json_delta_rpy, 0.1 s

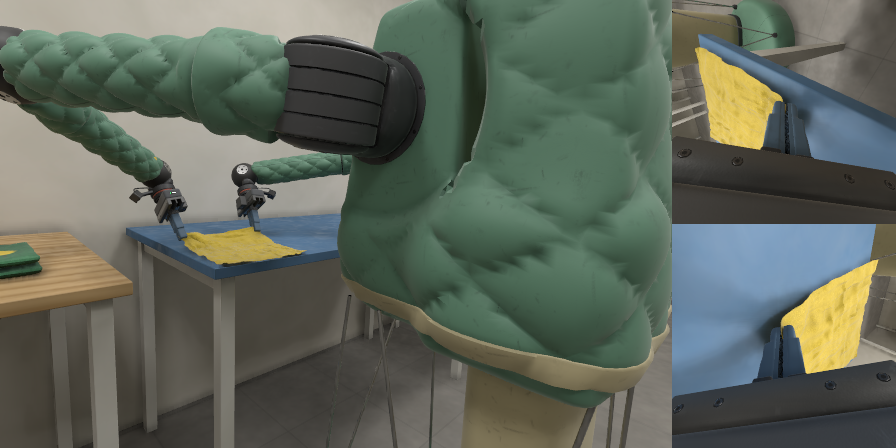R 764 -90 840, -58 14 -80, -81 -3 58, 2. L 766 149 840, -58 -12 -80, 81 -5 -58, 2. Base. Camera -280 581 1040, 70 -70 -14, -70 -71 4

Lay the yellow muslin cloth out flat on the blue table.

{"right": {"position": {"x": 0.9, "y": 0.3, "z": -1.2}, "rotation": {"roll": -0.1, "pitch": 0.2, "yaw": 0.0}, "grip": 0.00}, "left": {"position": {"x": 1.2, "y": -0.2, "z": -1.2}, "rotation": {"roll": -0.1, "pitch": 0.2, "yaw": 0.0}}}
